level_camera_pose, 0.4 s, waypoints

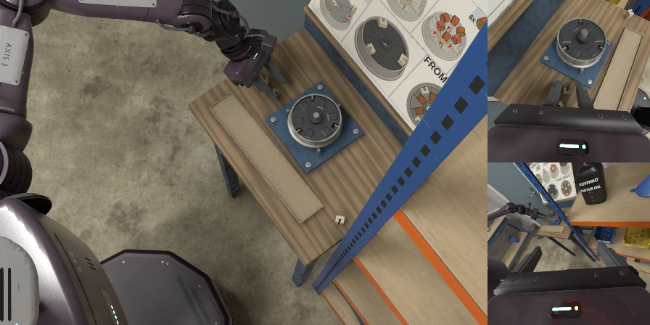R 106 975 -168, 14 51 85, 81 43 -39, 110. L 11 1236 520, 51 80 -31, -51 0 -86, 30. Base. Camera 1291, -4 96 28, 100 4 0
R526744208514551585581543461110 L503809380551580469449500414030 B500500500

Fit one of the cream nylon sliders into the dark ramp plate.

L503814380551580468447500415030
